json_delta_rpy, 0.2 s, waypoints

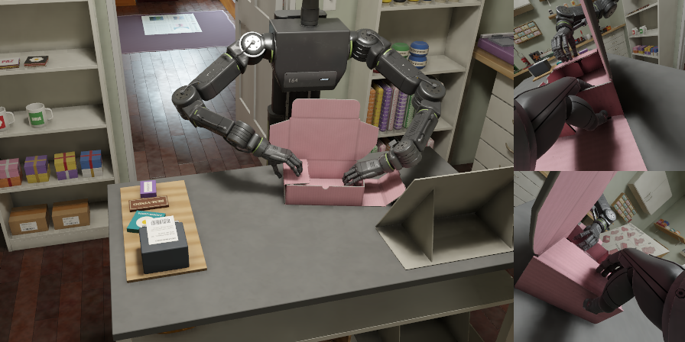R 494 -140 79, 10 34 -93, 26 90 36, 51, tips 12 8 104, 18 71 106, 3 71 105, -10 71 102, -23 73 92. L 468 96 20, -37 -21 -91, -3 98 -21, 13, tips 15 -37 101, 22 -46 100, 3 -79 105, -11 -79 102, -23 -83 88. Base. Camera 1923 -443 975, -85 12 -52, 13 99 1

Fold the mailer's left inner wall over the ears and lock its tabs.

{"right": {"position": {"x": 0.6, "y": 1.4, "z": -5.2}, "rotation": {"roll": -5.8, "pitch": 1.5, "yaw": 3.2}, "thumb": {"thumb_x": 0.1, "thumb_y": 0.3, "thumb_z": -0.3}, "index": {"index_x": 0.0, "index_y": 0.3, "index_z": 0.1}, "middle": {"middle_x": 0.2, "middle_y": -0.3, "middle_z": 0.1}, "ring": {"ring_x": 0.0, "ring_y": -0.1, "ring_z": 0.0}, "little": {"little_x": 0.0, "little_y": -0.8, "little_z": -0.1}}, "left": {"position": {"x": -0.4, "y": 0.3, "z": -2.7}, "rotation": {"roll": 0.0, "pitch": 0.1, "yaw": -0.2}, "grip": 0.00, "thumb": {"thumb_x": 1.3, "thumb_y": -12.0, "thumb_z": -5.9}, "index": {"index_x": -5.2, "index_y": 13.6, "index_z": -7.8}, "middle": {"middle_x": 0.0, "middle_y": 0.3, "middle_z": 0.0}, "ring": {"ring_x": 0.0, "ring_y": -0.3, "ring_z": -0.8}, "little": {"little_x": -0.7, "little_y": -0.3, "little_z": 0.4}}}
